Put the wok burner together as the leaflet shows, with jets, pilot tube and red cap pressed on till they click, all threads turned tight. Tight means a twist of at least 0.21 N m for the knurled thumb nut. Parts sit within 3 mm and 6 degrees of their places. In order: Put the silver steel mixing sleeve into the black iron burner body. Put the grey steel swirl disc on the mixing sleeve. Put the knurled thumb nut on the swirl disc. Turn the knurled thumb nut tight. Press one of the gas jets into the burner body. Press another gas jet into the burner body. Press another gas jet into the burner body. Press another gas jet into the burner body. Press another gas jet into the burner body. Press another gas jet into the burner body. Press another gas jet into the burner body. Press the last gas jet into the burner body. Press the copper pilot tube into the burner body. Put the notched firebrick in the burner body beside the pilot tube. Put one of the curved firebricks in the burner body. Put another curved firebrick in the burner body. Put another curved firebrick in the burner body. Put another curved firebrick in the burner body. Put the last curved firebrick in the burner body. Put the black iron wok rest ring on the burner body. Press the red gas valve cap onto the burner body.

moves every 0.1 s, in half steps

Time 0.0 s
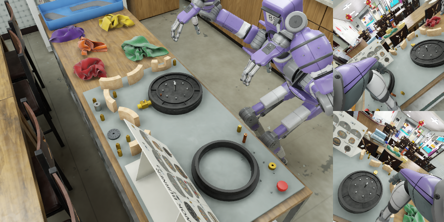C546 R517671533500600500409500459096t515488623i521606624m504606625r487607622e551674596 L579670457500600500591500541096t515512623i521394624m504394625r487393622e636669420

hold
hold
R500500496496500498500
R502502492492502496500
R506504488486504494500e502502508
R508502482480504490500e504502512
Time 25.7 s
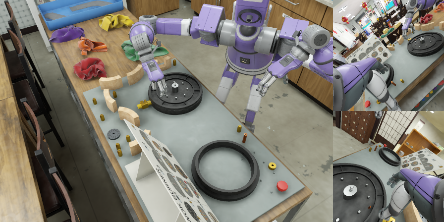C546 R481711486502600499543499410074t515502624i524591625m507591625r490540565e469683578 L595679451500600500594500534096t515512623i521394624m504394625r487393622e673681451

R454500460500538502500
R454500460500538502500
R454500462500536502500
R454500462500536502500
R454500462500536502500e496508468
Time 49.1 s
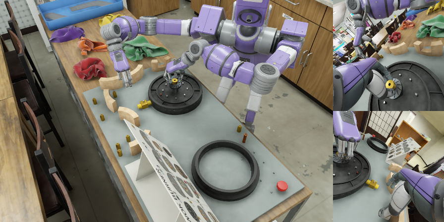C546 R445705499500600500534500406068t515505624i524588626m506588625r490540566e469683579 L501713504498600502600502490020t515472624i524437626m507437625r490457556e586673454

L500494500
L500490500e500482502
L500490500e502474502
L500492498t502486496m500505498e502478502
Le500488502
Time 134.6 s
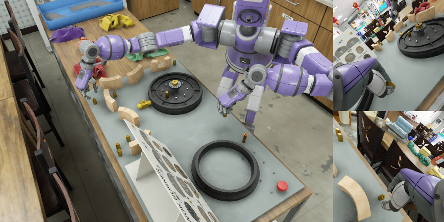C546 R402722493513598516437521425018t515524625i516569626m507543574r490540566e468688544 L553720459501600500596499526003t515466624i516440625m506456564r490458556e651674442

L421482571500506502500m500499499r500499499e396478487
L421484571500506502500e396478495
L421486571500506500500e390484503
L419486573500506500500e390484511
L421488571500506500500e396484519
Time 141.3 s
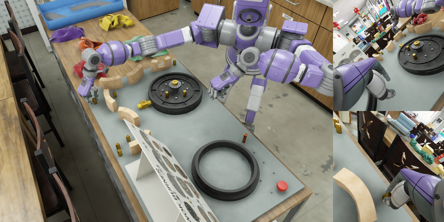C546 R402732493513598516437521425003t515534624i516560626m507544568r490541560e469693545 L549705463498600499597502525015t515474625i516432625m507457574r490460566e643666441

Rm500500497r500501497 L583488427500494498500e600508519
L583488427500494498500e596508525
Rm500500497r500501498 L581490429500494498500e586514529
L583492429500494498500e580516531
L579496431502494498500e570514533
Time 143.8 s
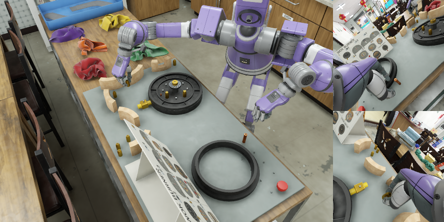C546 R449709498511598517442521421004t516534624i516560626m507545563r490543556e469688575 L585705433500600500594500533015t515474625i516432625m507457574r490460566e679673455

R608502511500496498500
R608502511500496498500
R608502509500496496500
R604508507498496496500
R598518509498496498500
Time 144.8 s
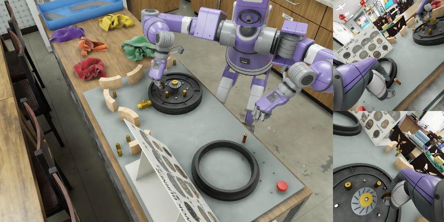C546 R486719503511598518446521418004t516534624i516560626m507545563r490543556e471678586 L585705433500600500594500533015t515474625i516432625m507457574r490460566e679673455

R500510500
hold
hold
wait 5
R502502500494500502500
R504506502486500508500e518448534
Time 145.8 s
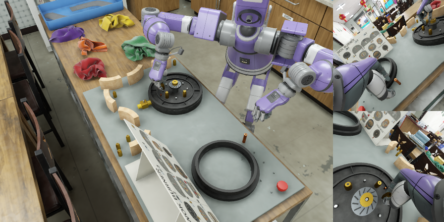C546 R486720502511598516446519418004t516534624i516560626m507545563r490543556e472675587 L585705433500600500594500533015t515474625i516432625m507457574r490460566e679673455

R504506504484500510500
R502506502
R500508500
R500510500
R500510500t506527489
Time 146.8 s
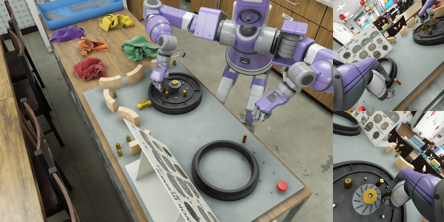C546 R487724503507599509446511417004t517534624i516560626m507545563r490543556e475669591 L585705433500600500594500533015t515474625i516432625m507457574r490460566e679673455

R500500500
hold
Rt504526489
hold
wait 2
R502510500t504531486i506467483
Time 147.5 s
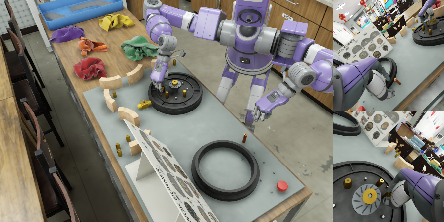C546 R486725503507599509446511417004t517533624i516560626m507545563r490543556e475669592 L585705433500600500594500533015t515474625i516432625m507457574r490460566e679673455

R502518500498498498500t506543475i510456470
R502526500t507545473i511456469
R502532500t507546473i511455469
R502530500t506546472
R500522502
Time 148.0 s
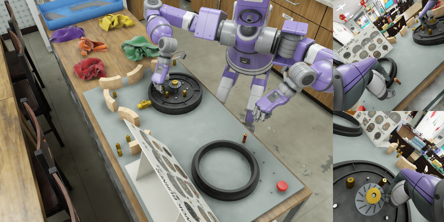C546 R487727501507600507447510416000t523550618i517553623m507545563r490543556e475668592 L586705432500600500594500533015t515474625i516432625m507457574r490460566e679673455

R494500506t502540474i509459472
R496482510t498525482i509463475
R498478508i509461473
R498482508t497522484i509461473
R498488508t495515490i508463476
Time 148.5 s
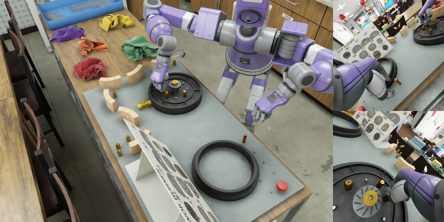C546 R487725501508599508447511416000t526558614i516555624m507545563r490543556e475668592 L585705432500600500594500533015t515474625i516432625m507457574r490460566e679673455

Rt495513492i508464478
Rt494511494i507466481
Rt494510494i507467482
Rt493509495i506469483
R500500502500500500500t493509495i506470484
hold
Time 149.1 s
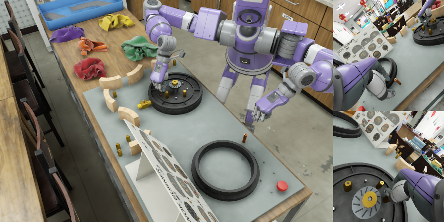C546 R487724501508599507447510416000t526556617i517553624m507545563r490543556e475669591 L585705432500600500594500533015t515474625i516432625m507457574r490460566e679673455

Rt494510494
R502498506t494510493i505472485
hold
R500500502500500500500t491480506i498505502m499499508r500498508
Ri497507502
Ri498506502
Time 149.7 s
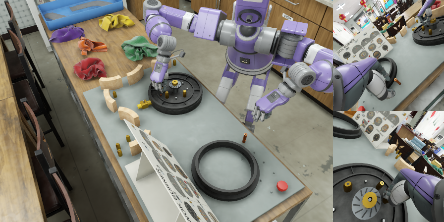C546 R487724501508599507447510416000t524547619i516557626m506544570r490541563e475669591 L585705433500600500594500533015t515474625i516432625m507457574r490460566e679673455

Rt491487504r500499505
Rt490487504m500500502r500499503
Rt488488504m500500502
Rt486486505i498501501m500500502
Rt485478504i498507500m500500502
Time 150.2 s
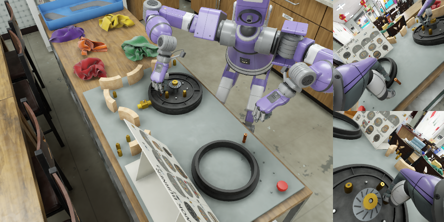C546 R487724500508599507447510416000t521542622i515560628m506544573r490540566e474670591 L585705432500600500594500533015t515474625i516432625m507457574r490460566e679673455

Rt484472503i498510500m500500502
Rt483470502i498508500
Rt485479499i498507499
Rt503501500i499506499
Rt509510500
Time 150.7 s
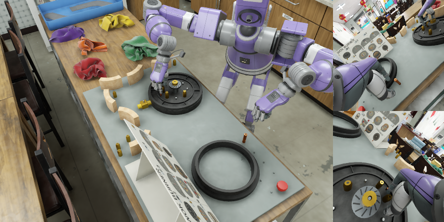C546 R487724501508599507447510416024t507515624i515564628m506544574r490540566e475669591 L585705433500600500594500533015t515474625i516432625m507457574r490460566e679673455

Rt510513500i499506498
Ri499506498
Ri499506499
Ri499507499
R500498502
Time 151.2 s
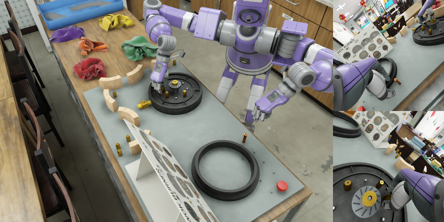C546 R487724501508599507447510416015t515525624i515567624m506544575r490540566e475669591 L585704433500600500594500533015t515474625i516432625m507457574r490460566e679673455

R500494508
R500488510
R500482506i499499502
R500472502i499498502
R500462500
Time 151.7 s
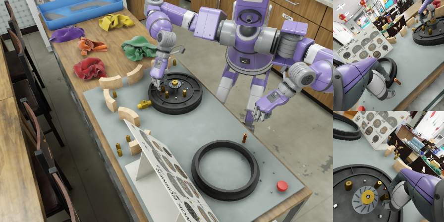C546 R487719503508599507447510416017t515526624i514571627m506543574r490540566e477665594 L585705433500600500594500533015t515474625i516432625m507457574r490460566e679673455

R500468500
hold
R500498500
hold
hold
Re496516500
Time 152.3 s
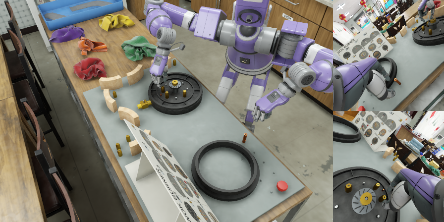C546 R487716503508599507447510416016t515526624i514570627m506543574r490540566e477665594 L585705433500600500594500533015t515474625i516432625m507457574r490460566e679673455

Re494526496
Re494526496
Re494528494
hold
Re496518496
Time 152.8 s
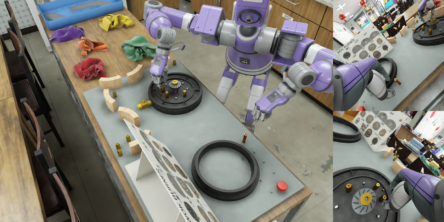C546 R487716503508599507447510416016t515526624i514570627m506543574r490540566e475671593 L585705433500600500594500533015t515474625i516432625m507457574r490460566e679673455

hold
Re496518494
hold
Re496512496
hold
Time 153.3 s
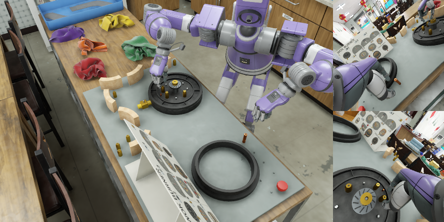C546 R487716503508599507447511416016t515526624i514570627m506543574r490540566e475675592 L585704433500600500594500533015t515474625i516432625m507457574r490460566e679673455

hold
hold
hold
R496500480t500498500i499501500
R488500458
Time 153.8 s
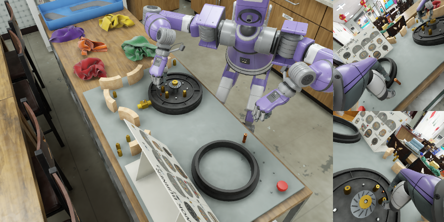C546 R486716500508599507447510416017t515525624i514571627m506543574r490540566e474676590 L585704433500600500594500533015t515474625i516432625m507457574r490460566e679673455

R481500432496500504500
R475500412494500506500
R471502402492500506500
R469502396492500508500e483524408
R465500398490502508500
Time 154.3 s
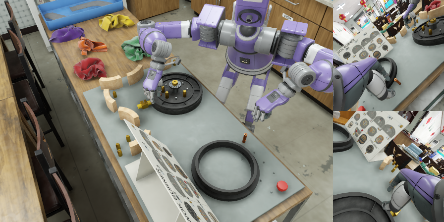C546 R479716475503600502447503415019t515524624i514571627m506543574r490540566e467684567 L585705433500600500594500533015t515474625i516432625m507457574r490460566e679673455

R461498398490502508500
R459502398490500508500
R455502400490500508500
R451500404490500508500
R445500406490500510500e513506430
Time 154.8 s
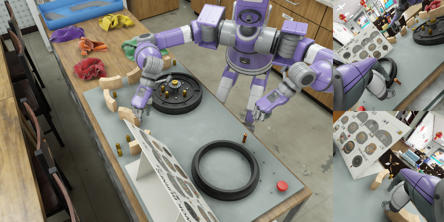C546 R468716449498600494446494416019t515524624i514571627m506543574r490540566e469689545 L585704433500600500594500533015t515474625i516432625m507457574r490460566e679673455

R439500409490500510500e515500434
R433500411490500510500e519500432
R431504415488502508500e523504434
R431506421490502508500e527500434
R439510433492500508500e527496438
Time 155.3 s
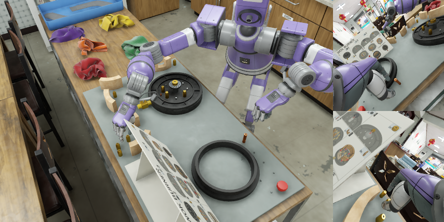C546 R449717423491599486447483417019t515524624i514571627m506543574r490540566e475689525 L585705433500600500594500533015t515474625i516432625m507457574r490460566e679673455

R452514450492500506500
R468516468
R480516480
R488512490
R494508496498500502500
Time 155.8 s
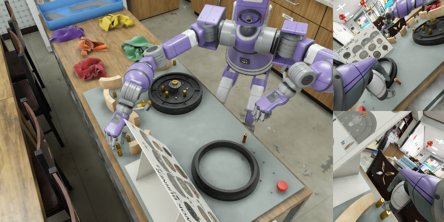C546 R443721416489598483447480418019t515524624i514571627m506543574r490540566e480689516 L585705433500600500594500533015t515474625i516432625m507457574r490460566e679673455

R498504500
hold
hold
hold
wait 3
R498512500
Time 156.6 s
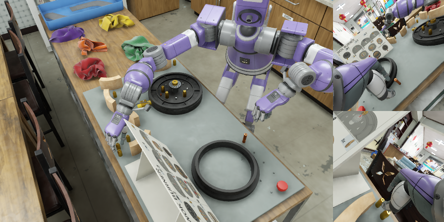C546 R443722416489598483447479418019t515524624i514571627m506543574r490540566e480690517 L585705433500600500594500533015t515474625i516432625m507457574r490460566e679673455

R498524498
R500536498
R500538500t500502500i500491500
R500536500t500505500i500489500
R500524500i501488500
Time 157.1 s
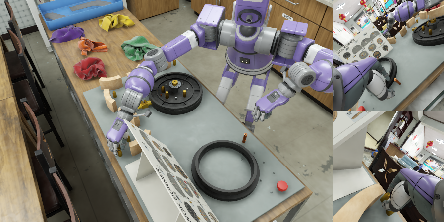C546 R443731416489598483447479418012t515526624i515563627m506544574r490540566e480694517 L585705433500600500594500533015t515474625i516432625m507457574r490460566e679673455

R500512500t500504500
R500504500t501503500
Rt500503500
Rt500504500i499498499
Rt500505499i501487497
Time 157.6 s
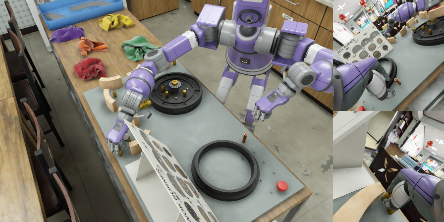C546 R443732416489598483447479418007t515530624i515560627m506544574r490540566e480695517 L585705433500600500594500533015t515474625i516432625m507457574r490460566e679673455

Rt502515495i504476492m500500497r500500497
Rt503525490i506467485
Ri504471487m500500497r500500497
Rt504524492i500479490m500500497r500500497
Rt508522493i502480491m500500497
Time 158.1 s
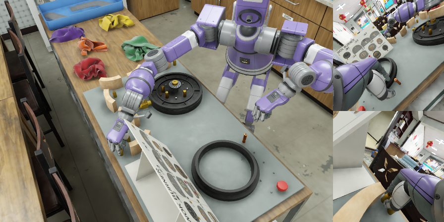C546 R443732416489598483447479418005t511529624i518554626m506544570r490540562e480695517 L585705433500600500594500533015t515474625i516432625m507457574r490460566e679673455

Ri502480491m500500497r500500497
Rt508519494i503481492m500500497r500501497
Rt506518495i503483493m500500497
Rt504515496i503485494m500500497r500501497
Rt502512497i502489496m500500497
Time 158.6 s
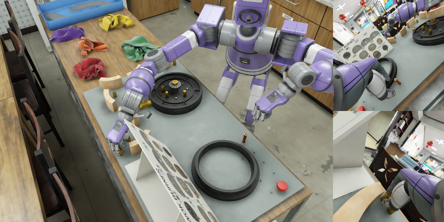C546 R443732416489598483447479418006t516528624i516555626m506544566r490541558e480695517 L585705433500600500594500533015t515474625i516432625m507457574r490460566e679673455

Ri502490497m500500497r500501498
Rt502514496i502487495m500501498
R500498500i502486495r500501499
R500484500m500501499r500501499
R500462502t501514496i502485495
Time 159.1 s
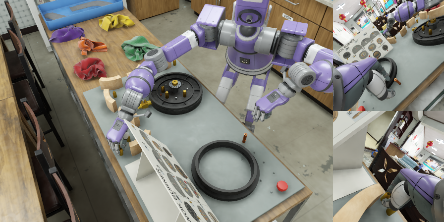C546 R443729416489598483447479418007t517529624i516556626m506545563r490543556e480694517 L585705433500600500594500533015t515474625i516432625m507457574r490460566e679673455

R506438510
R514420522
R524420542e472470546
R537426562t501517495i503482493
R545444576t501520494i504480492
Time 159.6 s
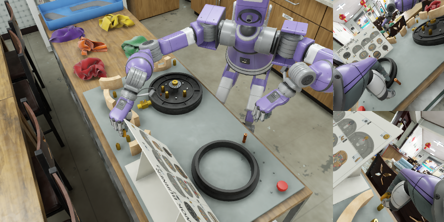C546 R449710427488598482447479418006t517529624i516555626m506545563r490543556e474687526 L585704433500600500594500533015t515474625i516432625m507457574r490460566e679673455

R549460582t501523492i504477490
R553472588t502526491i505475489
R553482588t502528489i505472487
R549488584502490498500t502529489i505471486e485490582
R545494578502478498500e489486588
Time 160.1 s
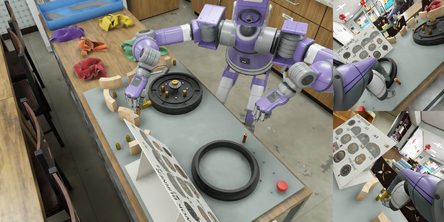C546 R463703450489598482451478415005t516530624i516555626m506545563r490543556e468686548 L585705433500600500594500533015t515474625i516432625m507457574r490460566e679673455

R541496570502470498500t502526491i505472487
R537498564502464498500t502523492i504475489
R537500562500462498500t502521493i504477490
R537502562500462498500t501519494i503480492
R535500562502462498500t501517495i503481493
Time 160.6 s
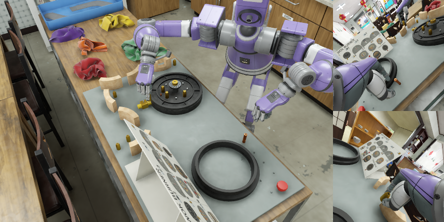C546 R473703468495598479482479404005t515530624i522555627m506545563r490543556e468683571 L585705433500600500594500533015t515474625i516432625m507457574r490460566e679673455

R535500564502462498500t501516495i501482493
R535500562500462498500t505515495i495482492
R535502562500462498500t508514496i497483493
R535502562500462498500t509517495
R535502560500462498500t506526491i504478490
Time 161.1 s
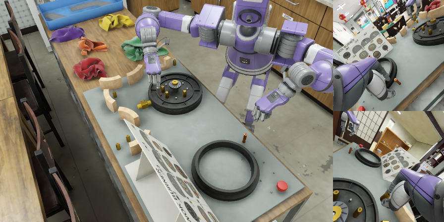C546 R483703486503598480516479403007t518528624i517555626m506545563r490543556e473677589 L585705433500600500594500533015t515474625i516432625m507457574r490460566e679673455

R533504560500462498500t503530489i504474488
R533506560500462498500i504473487
R535508560500462498500e524496538
R535510560502462498500t502526490i504473487e522500534
R535512560500462500500t501524491i504476489
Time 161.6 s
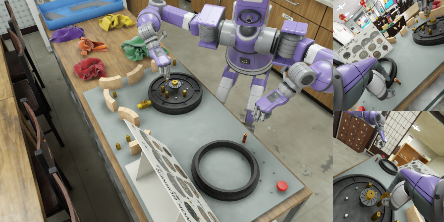C546 R493705502510598482548479415005t518529624i516555626m506545563r490543556e480673602 L585705433500600500594500533015t515474625i516432625m507457574r490460566e679673455

R533518560500462500500t501521493i504478491
R532522558500462498500t501520494i503480492
R530530554502462498500t501519494
R524538542502470500500t500517495i503481493
R518544530502478500500t500516495i502482493
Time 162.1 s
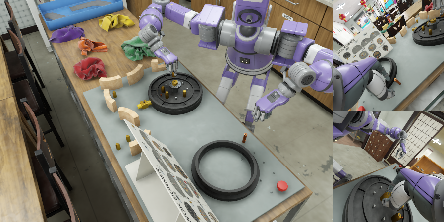C546 R501714516515598486572480434006t517529624i516556627m506545563r490543556e485672609 L585705433500600500594500533015t515474625i516432625m507457574r490460566e679673455

R510538516500488498500t500514496i502485495
R504528506t500509498i502490497
R500518502i501491497
R500512500
Rt500510497
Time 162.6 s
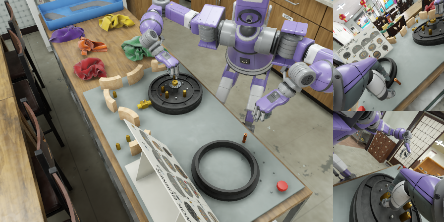C546 R502720518516598486574479437007t517528624i516556627m506545563r490543556e486672609 L585705433500600500594500533015t515474625i516432625m507457574r490460566e679673455

Rt500512497i502490497
Rt500513496i502488496
Rt500514496i502486495
Rt501514496
hold
hold
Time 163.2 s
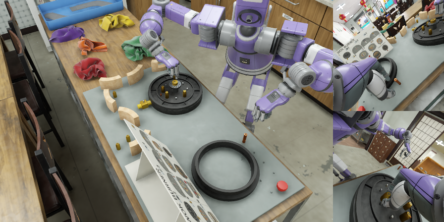C546 R502720518516598486574479436006t516529624i516556627m506545563r490543556e486672609 L585705433500600500594500533015t515474625i516432625m507457574r490460566e679673455

R498502498504500504500
R496504496508500512500
R494504496510500516500
R496506498
R500508500502500502500
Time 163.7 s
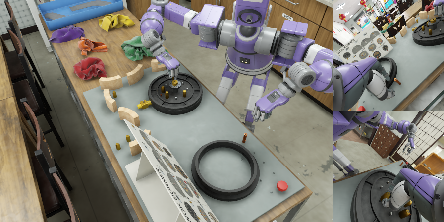C546 R500721517508599492576489436006t516529624i516556627m506545563r490543556e484672607 L585705433500600500594500533015t515474625i516432625m507457574r490460566e679673455

R500510500
R500510500
R500508500
R500508500
R500508500
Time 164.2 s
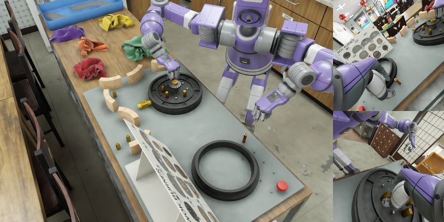C546 R500723517508599492576489436006t516529624i516556627m506545563r490543556e484672607 L585705433500600500594500533015t515474625i516432625m507457574r490460566e679673455

R500508500
hold
R500502500t500514496
hold
hold
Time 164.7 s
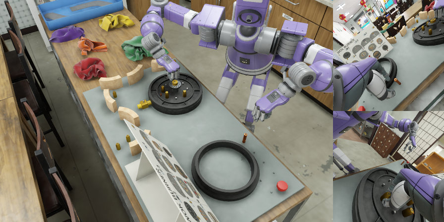C546 R501724517508599492576489436006t516529624i516556627m506545563r490543556e484672607 L585705433500600500594500533015t515474625i516432625m507457574r490460566e679673455

R500510500t500515496i503485495
R500518500t500515495
R500524502t500516495i503483494
R500526502t503518494i503480492
R500522500t504519494i503476490
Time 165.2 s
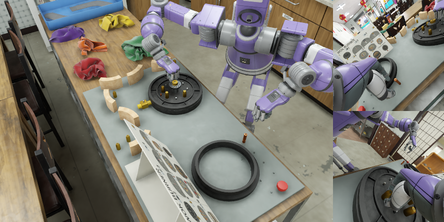C546 R500727517508599491576488436002t512533623i516556627m506545562r490543556e484671607 L585704433500600500594500533015t515474625i516432625m507457574r490460566e679673455

R500518502t505520493i506472487
R500504502t505523492i506470485
R500490502t506524491i506469484
R500484500t506522492i506471486
R500486502t505519493i505475488
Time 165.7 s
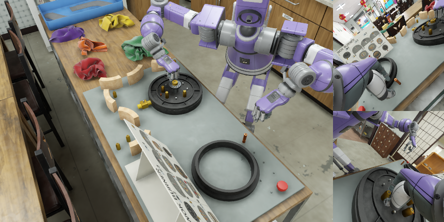C546 R500725517508599492576489436002t512532623i516554626m506545562r490543555e484671607 L585705432500600500594500533015t515474625i516432625m507457574r490460566e679673455

R500492502t504516495i504479491e500508502
Rt503513496i503482493
Rt503511497i503484494
Rt503510497i503485494
R500502500t503508498i502487495
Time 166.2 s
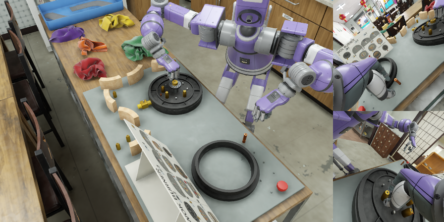C546 R501724517508599492576489436003t513531624i517554626m506545563r490543555e484672607 L585705433500600500594500533015t515474625i516432625m507457574r490460566e679673455

R500512500i501488496
R500522502t503512496i502485494
R500528502t503518494i504480491
R500530502
R500528502t505519494i504475488
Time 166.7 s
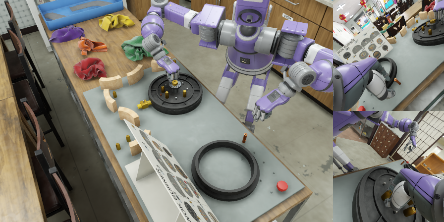C546 R501727517508599489576487436002t511532623i516554626m506544561r490543555e484672607 L586704433500600500594500533015t515474625i516432625m507457574r490460566e679673455

Rt506523491i506471485
Rt506525490i506469484
Rt507524491
Rt507523492i506471485
Rt507521493i505473487
